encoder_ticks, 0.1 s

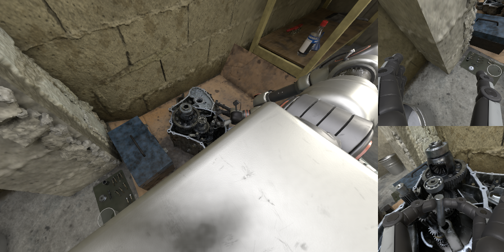R joints -9 87 -50 96 -148 -47 -56, 363 -416 305, 66 69 -28, 67 -72 -20, 9, tips 0 -16 129, 23 104 128, 0 10 131, -23 101 130. L joints 30 106 -69 95 -3 43 141, 472 580 504, 59 -54 -60, -79 -55 -28, 126, tips 0 76 145, 23 -74 147, 0 -74 147, -23 -74 147. Torso joints 207. Base. Camera 104 -42 922, 42 -32 -85, -61 -79 0
1946,3035,1484,3140,369,1517,1415,9,0,-16,129,23,104,128,0,10,131,-23,101,130,2392,3252,1258,3127,2017,2539,3648,126,0,76,145,23,-74,147,0,-74,147,-23,-74,147,207,0,0,2048

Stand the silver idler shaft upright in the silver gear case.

1951,3016,1483,3124,348,1529,1424,0,0,1,116,23,104,128,0,-17,108,-23,102,130,2392,3251,1258,3127,2017,2539,3648,126,0,76,145,23,-74,147,0,-74,147,-23,-74,147,207,0,0,2048
